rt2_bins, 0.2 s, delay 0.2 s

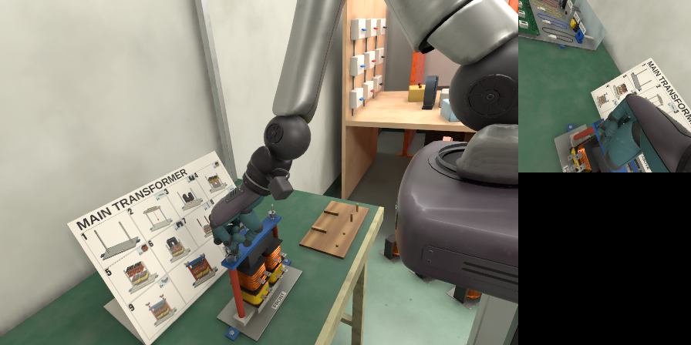R 408 168 192, 0 0 -100, 79 61 0, 0, tips 21 44 80, 18 46 124, 6 44 75, -10 40 66, -22 38 60. Base. Camera 111 462 539, 55 -72 -42, -82 -56 -12

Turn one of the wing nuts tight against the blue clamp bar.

0 140 128 128 128 128 128 255 128 128 128 129 126 128 128 128 128 128 128 128 128 128 128 128 128 128
